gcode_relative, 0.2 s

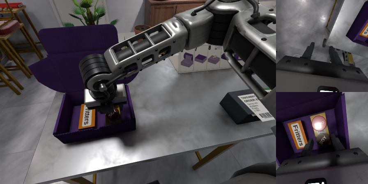R 393 -4 76, 26 -2 -97, -8 -100 0, 58. L 317 320 162, 0 0 -100, 0 -100 0, 50. Base. Camera 117 -23 438, 66 -20 -73, -28 -96 0

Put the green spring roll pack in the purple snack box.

T1 G91 G1 X-1.4 Y-12.1 Z37.5 A0.0 B0.0 C-1.8 S58.2
